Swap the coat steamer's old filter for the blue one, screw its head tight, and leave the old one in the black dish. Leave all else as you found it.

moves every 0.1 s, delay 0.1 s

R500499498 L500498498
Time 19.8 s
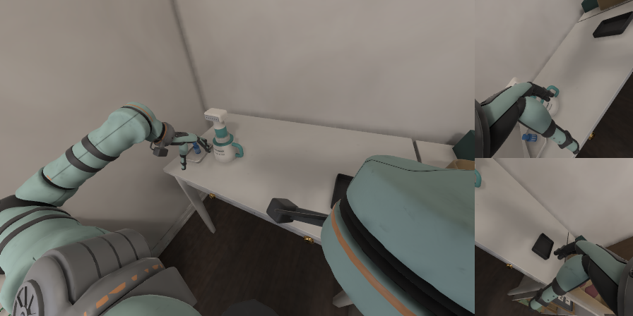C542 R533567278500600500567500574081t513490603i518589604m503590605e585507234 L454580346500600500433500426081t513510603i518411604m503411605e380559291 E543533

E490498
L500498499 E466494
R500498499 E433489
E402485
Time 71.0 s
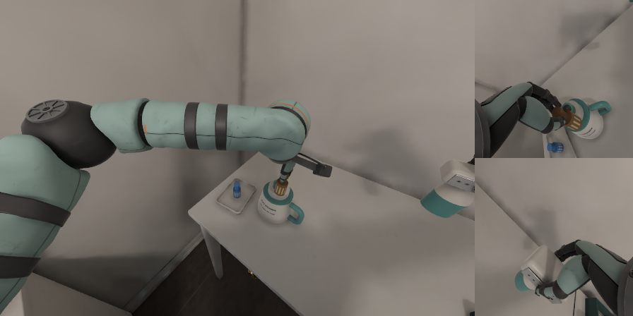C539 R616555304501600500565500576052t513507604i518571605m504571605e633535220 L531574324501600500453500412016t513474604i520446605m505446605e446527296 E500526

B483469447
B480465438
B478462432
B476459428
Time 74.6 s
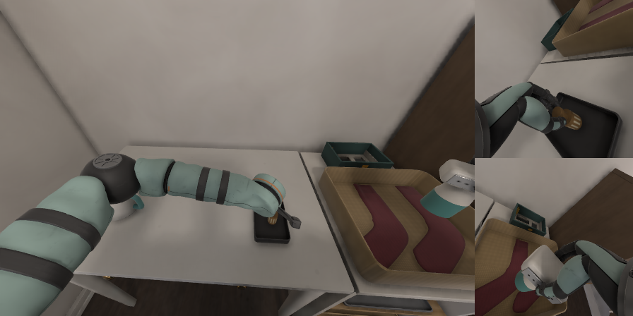C538 R616556304500600500565500576052t513507604i518571605m504571605e631535222 L529612324503600500453502412016t513475605i520446605m505447605e443552300 E500526

L499498499
hold
Rt506547483m499483497 Lt500493498i499504499m501503499
L499498499501501500500t500497500i500501500m500501500
L499498499501502500500t500501500i500499500m500499500
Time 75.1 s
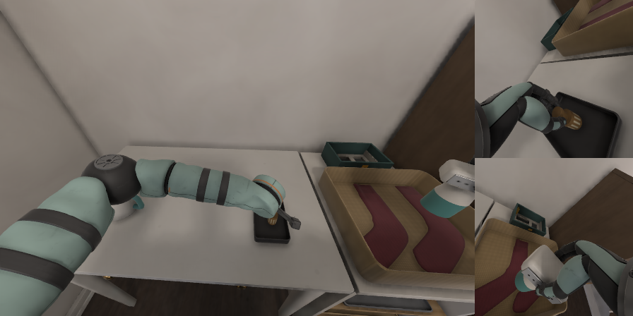C538 R616556304500600500565500576052t514507604i518571605m503571605e631535222 L529612324503600500453502412016t513475605i520446605m505447605e443552300 E500526

Lt500501500i500499500m499499500
Lt500502500i500498500m500498500
L499497499t500502500i500497500m500497500
L499493499t500506500i500494500m500494500
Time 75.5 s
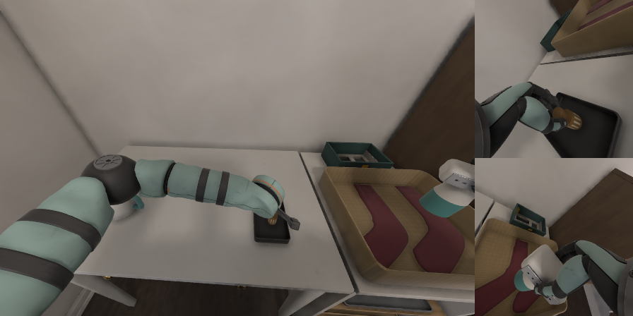C538 R616556304500600500565500576051t516507605i517571605m502570605e631535222 L529612324503600501452502412019t512477605i520445605m505445605e443552300 E500526

Rt502547482 L499485499t500508500i500493500m500492500
L497478501500499500500
L489474510500496500500i500497500
Rt501547482m501484496 L480472520499495500500m501499500
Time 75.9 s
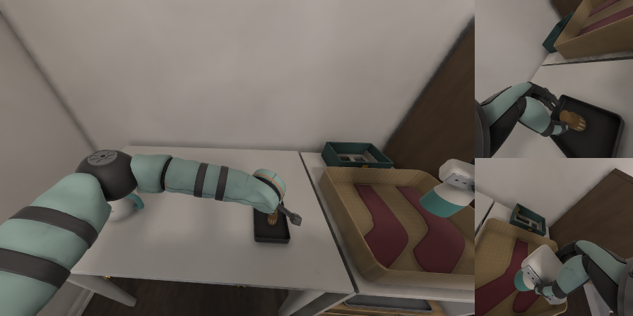C538 R616556304500600500565500576051t516507604i517571605m502571605e631535222 L529607325503600501452503412033t512484605i520438605m505438605e442549300 E500526

L472473529499494501500
L468476535500493502500
L467478536500493501500
L468478535500494501500
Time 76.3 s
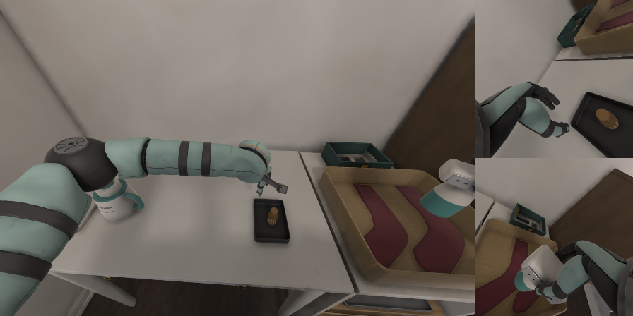C538 R616556304500600500565500576051t514508604i517571605m503571605e631535222 L518596337502600500461501408036t512485605i520437605m506437605e434543300 E500526

Rt502546483m501483496 L472481529500494502500
L478485522500495501500
L488491511
L496497503
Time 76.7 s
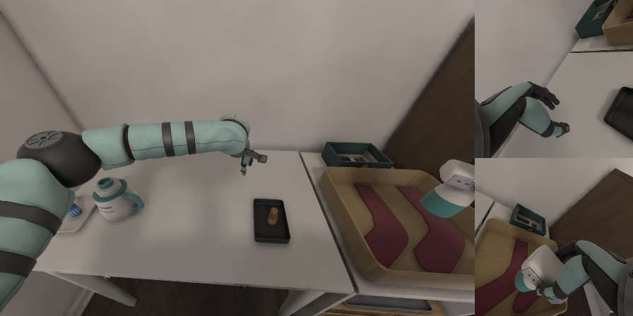C538 R616556304500600500565500576051t513508604i517571605m503571605e631535222 L506588351500600499469500405036t512485605i520437605m506437605e429540299 E500526

hold
hold
hold
B502504507
